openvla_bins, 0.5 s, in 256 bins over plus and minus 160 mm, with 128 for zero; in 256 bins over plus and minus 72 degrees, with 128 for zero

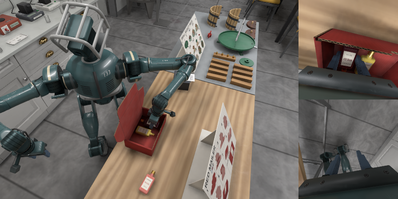R -499 257 839, -4 52 86, -99 8 -10, 50. L 22 140 1072, -17 60 78, -37 69 -62, 45. Base. Camera 1706, 0 -66 -75

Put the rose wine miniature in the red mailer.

136 131 127 128 123 122 116 128 126 126 128 128 128 139 128 128 128
